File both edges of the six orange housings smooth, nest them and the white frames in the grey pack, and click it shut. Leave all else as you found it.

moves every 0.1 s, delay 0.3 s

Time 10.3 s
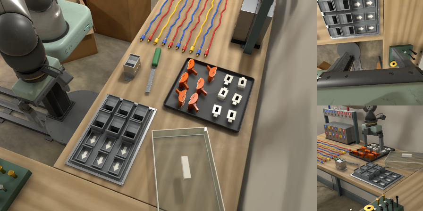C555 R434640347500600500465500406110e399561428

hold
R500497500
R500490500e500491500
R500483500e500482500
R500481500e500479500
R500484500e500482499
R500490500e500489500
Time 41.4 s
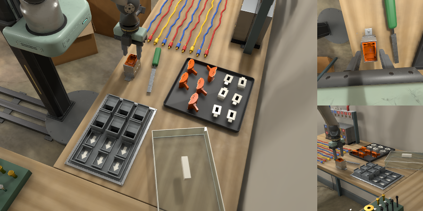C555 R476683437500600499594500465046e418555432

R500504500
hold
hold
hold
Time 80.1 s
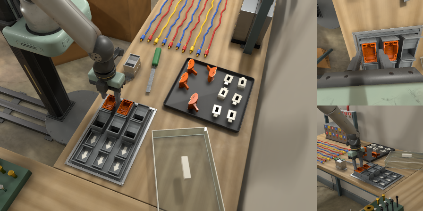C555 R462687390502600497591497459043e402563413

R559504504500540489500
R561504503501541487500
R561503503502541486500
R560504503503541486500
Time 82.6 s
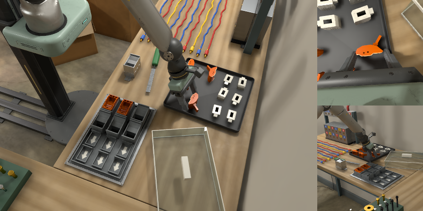C555 R533698395537591478449500414069e454580434

hold
hold
hold
R500498500500500500496
R500490500
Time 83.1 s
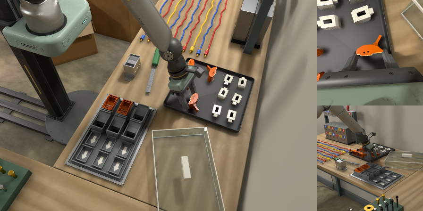C555 R533698395537590478449500414061e454580434

R499480501501500502500
R492473506503499507500
R484470514505498514500
R472475524510497525500e491492499
R462482533514497534500e500503497
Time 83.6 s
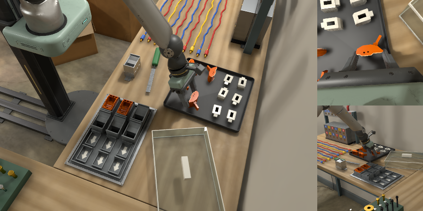C555 R532692395534592479449500414061e450576434

R455485538517496539500
R453485542519496541500
R453486542520496541500
R455487540521497540500
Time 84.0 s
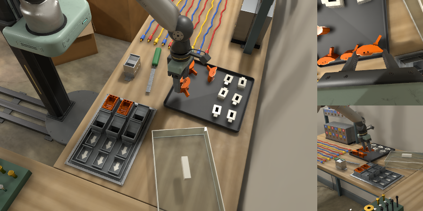C555 R521683404503600492454494412061e448574434

R461490535519498535500
R468493529517498529500
R477495521512499521500
R486497514508499514500
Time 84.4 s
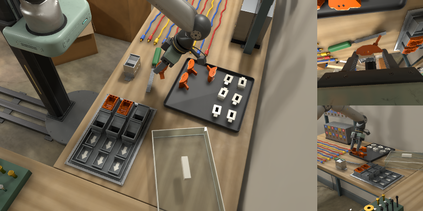C555 R500676422445582518462495407061e457584434

R493498507
R498500502501500502500
hold
R500501500
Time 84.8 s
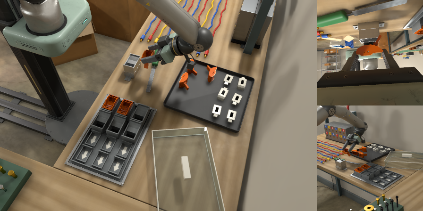C555 R490674431422555529465500406061e462592434

R499500501
R492500503
R484500506
R475500509499501499500
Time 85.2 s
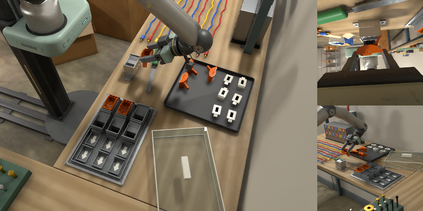C555 R489674432421553529465500406061e462593434

R470502512
R475509509
R485516505
R493518502
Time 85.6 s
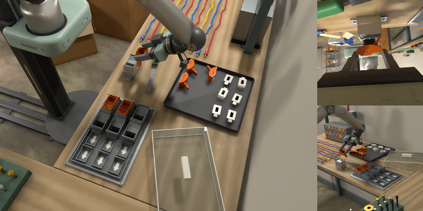C555 R482674435421554529465500406061e459587434

R498516501
R500511500
R500506499e500504495
R498503500
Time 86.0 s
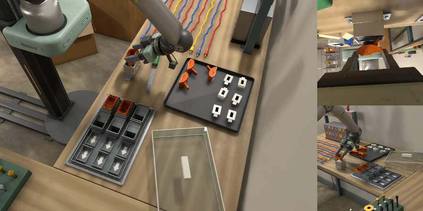C555 R474680437421554530465500406061e457585434

R497502500501500501500
R499501500502500505500
R500503500503501509500
R500503499503501508500
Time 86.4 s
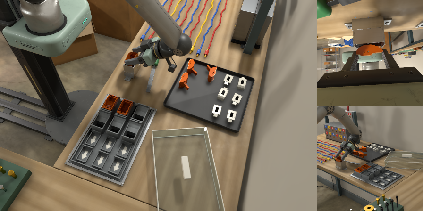C555 R474683437422555530465500406061e457587432

R500503500502500506500
hold
R499501500501500501500
R499500500
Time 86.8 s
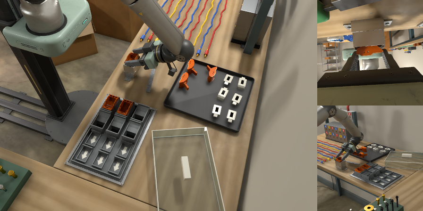C555 R474684437417545532464500407061e461594431

hold
R499500500500500500511
hold
hold
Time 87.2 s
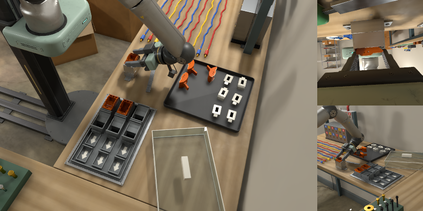C555 R474684437416544532464500407061e461594431

hold
R501498500
R500490500
R501483501500498499500
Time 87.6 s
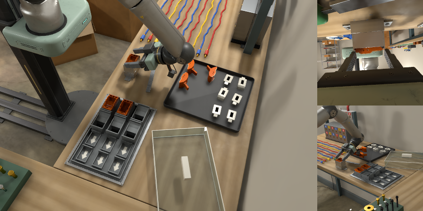C555 R474684437416544532464500407072e461594431

R504482502501491495500
R508487503502481490473
R512497504503472486500
R516506505504465484500
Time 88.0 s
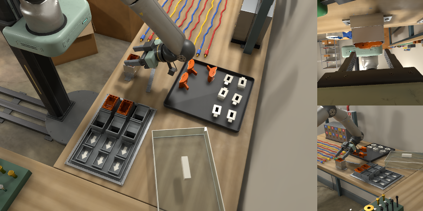C555 R475679437416545530467501406072e460589433

R519511505504461485500
R520512505503459487500
R520513505501458490500e500488522
R521514506499457492500e502491522
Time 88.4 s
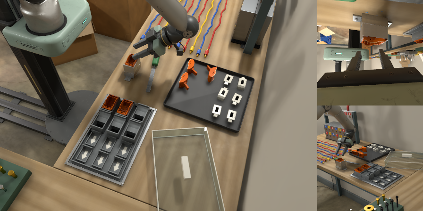C555 R479679439420560500506508401045e459583440

R521516506497458495500
R521516507495459498500
R519514506494464500500
R516512506494471501500
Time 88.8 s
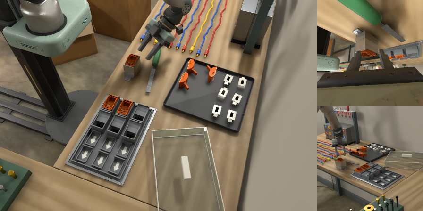C555 R488684441445571457566505425045e460578450

R512509504495479501500
R508506502496487500500
R503503501498494500500
R501501501500498500500
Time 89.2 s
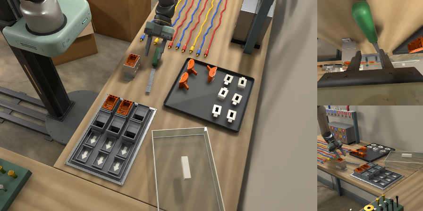C555 R497691444477567429595501470045e463578461

hold
hold
R500507499
R500515499
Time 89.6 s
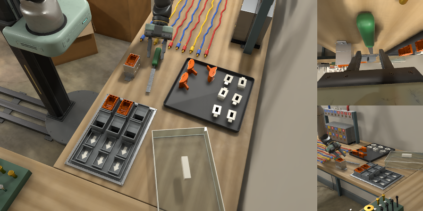C555 R499693445486564425598500483045e464579464

R500518499e508513498
R500515500e507512498
R500508500e504507499
R500503500
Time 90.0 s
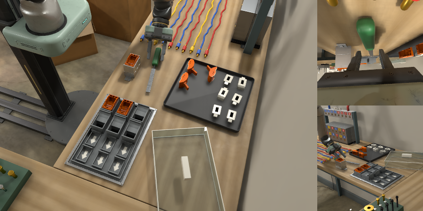C555 R499696445486565425598500483045e466581464

hold
hold
R500500500500500500493
hold
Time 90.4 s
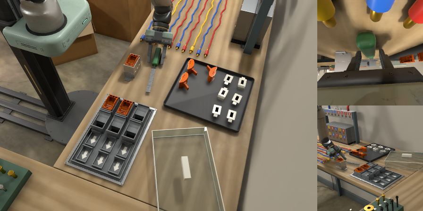C555 R499700445486564425598500482045e468585463

R500500500500500500493
hold
R500499500500500500493
hold
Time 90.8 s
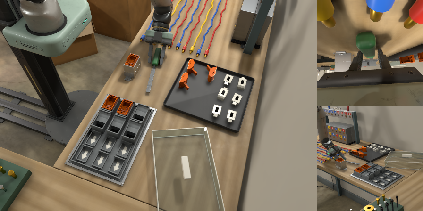C555 R499700444486565425598500482030e468585463

R500500500500500500493
hold
R500498500
R500490500500500500504
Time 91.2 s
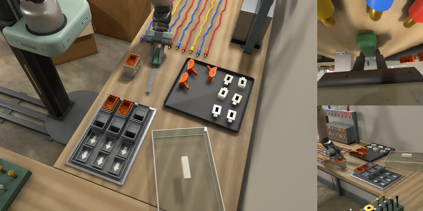C555 R499700444486565425598500482026e468584463

R499481500500501499500
R498472499500507499500
R497467496499515499500
R496471492499526498500
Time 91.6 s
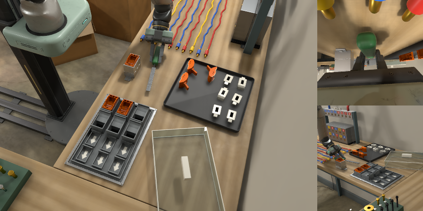C555 R499697444486565425598500482025e467583463

R494477490499536497500e499503484
R491483488500541497500
R489486486501543496500
R488490485501543496500
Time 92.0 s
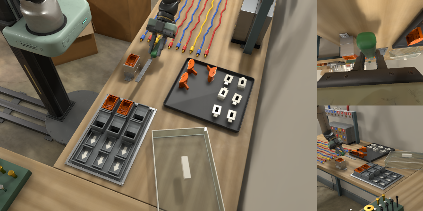C555 R497683442462565434585496447025e462578459

R487493485502543496500
R486497484502543495500
R485500484503542495500
R485503486503536496500e483500467
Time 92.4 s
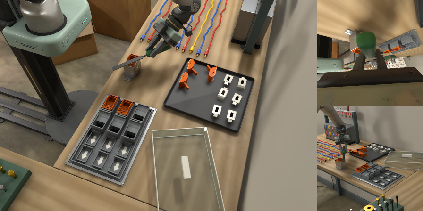C555 R492679436435568466541494409025e462580451

R487505488503530496500
R491504492502522497500
R494503495501513498500
R497502498500506499500
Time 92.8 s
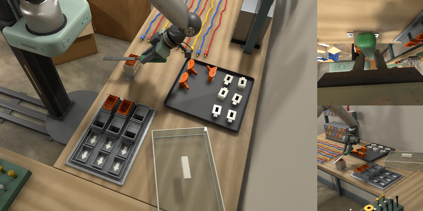C555 R486679429433574510483497402025e456580437

R499500499500502500500
hold
hold
R501507500500499498500
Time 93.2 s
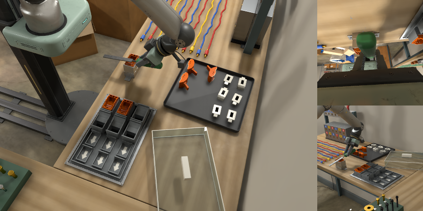C555 R484680427438575523465499406025e452580431

R504512499499499496500
R513507496499500497500
R522500492499500498500
R527498490499500497500
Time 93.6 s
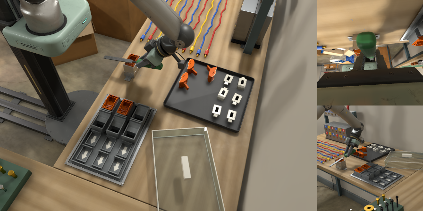C555 R484682427439576522465500406025e452580431

R524498491499500496500
R505501499
R485504508498500497500
R476504512498500497500
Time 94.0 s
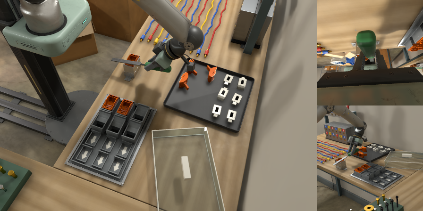C555 R493682424441578522465500406026e455585431

R479503511499500497500
R498500503
R517497495500500499500
R527496492499500499500
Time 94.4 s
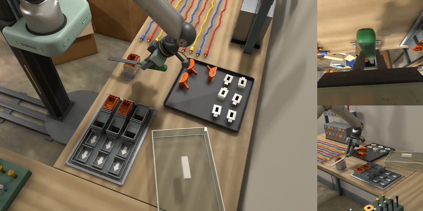C555 R487684428444580520465500406026e453580432

R523496493499500498500
R504498500499500497500
R485501508
R476503512499500497500e484481500
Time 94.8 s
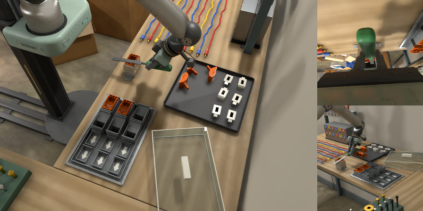C555 R494682426446582520466499406025e454582432

R479503511
R497500504500501498500
R518496497
R528496493499500498500
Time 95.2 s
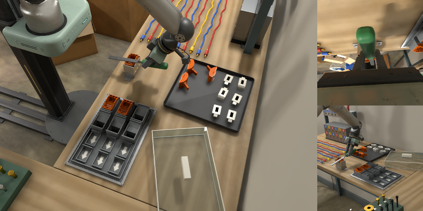C555 R488683429448584518466500406026e451577433

R524497494499500498500
R506500504499500497500
R487504514
R479504519499500497500
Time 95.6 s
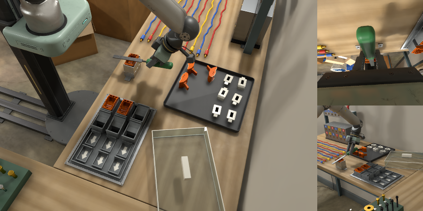C555 R495682428450585518466500406026e452579433

R482503517
R500500511499500498500
R520498504
R530498501499500498500
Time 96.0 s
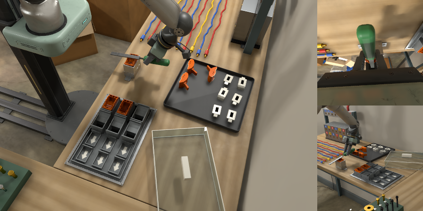C555 R490683434453587517466500406026e450575435

R527501501499501497500
R507503504499500496500
R485504507499500497500
R475504509
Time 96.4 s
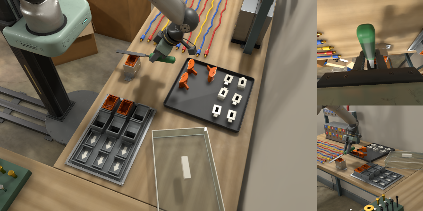C555 R498682436455588516466500406026e452576437

R477504508499500498500
R496501500499500498500
R516498492499500498500
R526496488500500498500
